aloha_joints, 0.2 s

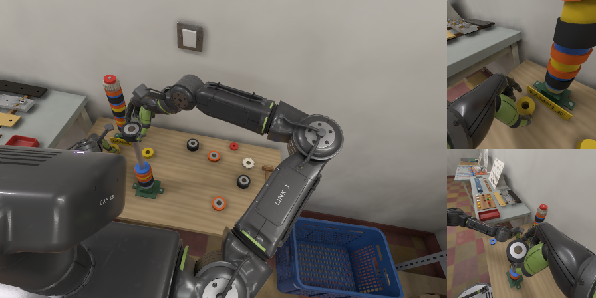R joints 117 31 -102 108 118 -39 36, 393 64 357, -35 36 -86, 71 70 1, 33, tips 15 13 125, 15 76 125, 6 45 63, -10 43 56, -22 42 51. L joints 34 47 -57 104 9 -76 124, 537 272 39, 43 -26 -87, -51 -86 0, 37, tips 15 -11 124, 15 -83 126, 6 -44 74, -10 -40 66, -21 -39 60. Torso joints 371. Base. Camera -17 -174 868, 61 -3 -79, 11 -99 13
[0.602, 0.825, -0.989, 1.823, 0.148, -1.325, 2.162, 0.39, 0.015, -0.011, 0.124, 0.015, -0.083, 0.126, 0.006, -0.044, 0.074, -0.010, -0.040, 0.066, -0.021, -0.039, 0.060, 2.040, 0.539, -1.779, 1.879, 2.061, -0.681, 0.630, 0.34, 0.015, 0.013, 0.125, 0.015, 0.076, 0.125, 0.006, 0.045, 0.063, -0.010, 0.043, 0.056, -0.022, 0.042, 0.051, 0.371, 0.000, 0.000, 0.000]

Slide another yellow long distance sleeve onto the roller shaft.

[0.579, 0.807, -0.995, 1.786, 0.117, -1.292, 2.176, 0.34, 0.015, -0.014, 0.124, 0.015, -0.079, 0.126, 0.007, -0.044, 0.074, -0.010, -0.040, 0.065, -0.022, -0.039, 0.059, 1.965, 0.534, -1.768, 1.865, 2.056, -0.681, 0.545, 0.19, 0.016, 0.028, 0.123, 0.017, 0.061, 0.122, 0.006, 0.045, 0.063, -0.010, 0.043, 0.056, -0.021, 0.042, 0.051, 0.371, 0.000, 0.000, 0.000]
